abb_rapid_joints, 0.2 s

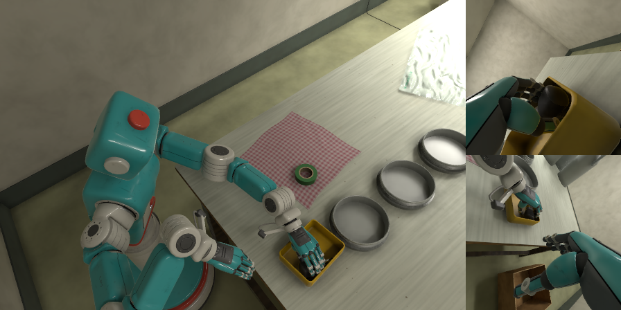R joints 121 59 -66 114 -98 100 -128, 385 -176 128, 0 0 -100, 100 0 0, 63, tips 10 -8 81, 14 70 82, 3 70 83, -8 70 80, -19 69 68. L joints 97 -7 -65 35 88 -34 -26, 545 -124 25, 30 -40 -87, -52 69 -50, 37, tips 9 -8 82, 14 -56 83, 3 -55 83, -8 -55 81, -18 -56 72. Torso joints 84. Camera 482 -403 809, -16 59 -79, 98 16 -9
T_ROB_R: MoveAbsJ [121.1,58.6,-65.5,113.5,-98.1,99.6,-128.1], vmax, fine, tool0;
T_ROB_R: g_MoveTo 63.4;
T_ROB_R: Set_thumb [9.8,-7.7,81.3];
T_ROB_R: Set_index [13.9,69.6,82.0];
T_ROB_R: Set_middle [2.6,69.9,82.7];
T_ROB_R: Set_ring [-8.3,70.1,80.3];
T_ROB_R: Set_little [-18.6,68.7,67.6];
T_ROB_L: MoveAbsJ [97.0,-6.8,-64.9,35.5,87.6,-33.5,-26.1], vmax, fine, tool0;
T_ROB_L: g_MoveTo 37.2;
T_ROB_L: Set_thumb [9.4,-8.4,82.2];
T_ROB_L: Set_index [14.2,-55.5,83.1];
T_ROB_L: Set_middle [2.7,-55.4,82.9];
T_ROB_L: Set_ring [-8.2,-55.3,80.7];
T_ROB_L: Set_little [-18.3,-56.2,72.2];
Set_torso [83.6];

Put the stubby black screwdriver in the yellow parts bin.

T_ROB_R: MoveAbsJ [121.0,58.7,-65.6,113.6,-98.1,99.5,-128.0], vmax, fine, tool0;
T_ROB_R: Set_index [13.9,69.4,82.1];
T_ROB_L: MoveAbsJ [99.8,-4.2,-65.8,39.9,87.4,-33.7,-21.3], vmax, fine, tool0;
T_ROB_L: g_MoveTo 22.0;
T_ROB_L: Set_thumb [10.5,-23.2,79.6];
T_ROB_L: Set_index [13.7,-49.5,82.6];
T_ROB_L: Set_middle [2.7,-52.1,82.0];
T_ROB_L: Set_ring [-8.2,-52.3,80.7];
T_ROB_L: Set_little [-18.1,-53.1,72.2];
